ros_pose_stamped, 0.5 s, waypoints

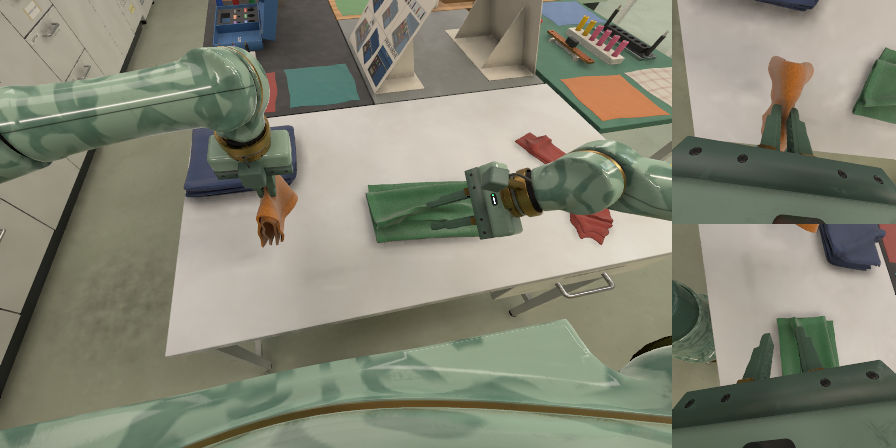R 358 -241 1000, 34 58 -74, 91 1 42, 30. L 444 57 1032, 14 0 -99, -6 -100 -1, 9. Base. Head -10 58. Camera 117 -11 1410, 52 -9 -85, -17 -98 0
right_pose: {position: {x: 0.3578, y: -0.2408, z: 0.9998}, orientation: {x: -0.609, y: -0.707, z: -0.353, w: 0.064}}
right_gripper: {position: 0.0297}
left_pose: {position: {x: 0.4436, y: 0.0572, z: 1.0319}, orientation: {x: -0.997, y: 0.029, z: -0.071, w: 0.001}}
left_gripper: {position: 0.0091}
base: {forward: 0.0000, left: 0.0000, turn_left: 0.000}
head: {pan: -0.174, tilt: 1.011}

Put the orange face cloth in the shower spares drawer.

right_pose: {position: {x: 0.3578, y: -0.2414, z: 0.9997}, orientation: {x: -0.609, y: -0.707, z: -0.353, w: 0.064}}
left_pose: {position: {x: 0.4436, y: 0.0566, z: 1.0320}, orientation: {x: -0.997, y: 0.029, z: -0.071, w: 0.002}}
left_gripper: {position: 0.0044}
base: {forward: -0.0283, left: -0.0554, turn_left: 0.000}
